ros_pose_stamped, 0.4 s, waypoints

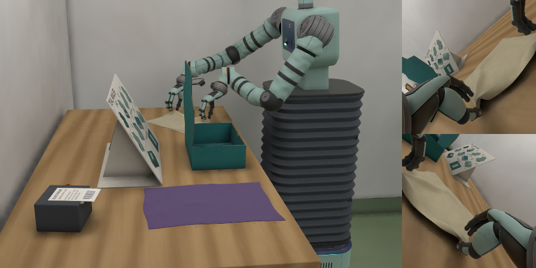R 572 -89 37, 13 12 -98, 73 66 17, 26, tips 13 20 104, 17 61 105, 4 57 105. L 443 53 35, 12 12 -99, -73 -66 -17, 27, tips 14 -20 104, 18 -60 105, 3 -58 106. Base. Camera 678 2081 600, -10 -95 -30, -99 10 0
right_pose: {position: {x: 0.5724, y: -0.0887, z: 0.0367}, orientation: {x: 0.402, y: 0.911, z: 0.080, w: 0.036}}
right_gripper: {position: 0.0260}
right_thumb: {thumb_x: 0.0135, thumb_y: 0.0204, thumb_z: 0.1040}
right_index: {index_x: 0.0175, index_y: 0.0607, index_z: 0.1048}
right_middle: {middle_x: 0.0042, middle_y: 0.0573, middle_z: 0.1051}
left_pose: {position: {x: 0.4433, y: 0.0531, z: 0.0347}, orientation: {x: -0.911, y: 0.404, z: -0.032, w: 0.079}}
left_gripper: {position: 0.0265}
left_thumb: {thumb_x: 0.0136, thumb_y: -0.0202, thumb_z: 0.1043}
left_index: {index_x: 0.0179, index_y: -0.0605, index_z: 0.1050}
left_middle: {middle_x: 0.0031, middle_y: -0.0582, middle_z: 0.1057}
base: {forward: 0.0000, left: 0.0000, turn_left: 0.000}

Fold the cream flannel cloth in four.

right_pose: {position: {x: 0.5560, y: -0.0947, z: 0.0750}, orientation: {x: 0.462, y: 0.883, z: 0.074, w: 0.039}}
right_gripper: {position: 0.0344}
right_thumb: {thumb_x: 0.0126, thumb_y: 0.0161, thumb_z: 0.1043}
right_index: {index_x: 0.0174, index_y: 0.0631, index_z: 0.1054}
right_middle: {middle_x: 0.0028, middle_y: 0.0637, middle_z: 0.1052}
left_pose: {position: {x: 0.4572, y: 0.0560, z: 0.0738}, orientation: {x: -0.864, y: 0.496, z: -0.039, w: 0.075}}
left_gripper: {position: 0.0359}
left_thumb: {thumb_x: 0.0127, thumb_y: -0.0154, thumb_z: 0.1045}
left_index: {index_x: 0.0175, index_y: -0.0631, index_z: 0.1058}
left_middle: {middle_x: 0.0035, middle_y: -0.0633, middle_z: 0.1051}
base: {forward: 0.0003, left: -0.0009, turn_left: 0.000}
